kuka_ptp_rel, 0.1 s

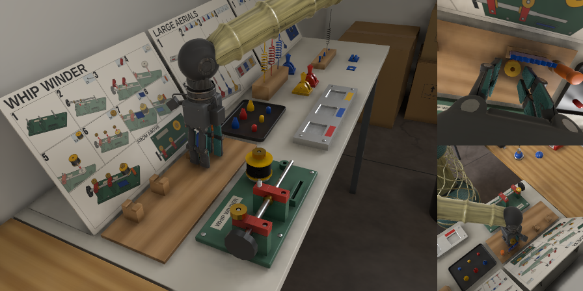R joints 97 15 64 68 106 71 58, 909 -7 31, 0 0 -100, -17 -99 0, 44. Torso joints 574. Camera 557 653 537, 36 -75 -55, -91 -40 -5

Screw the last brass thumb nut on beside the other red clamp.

GRIP(3.6)
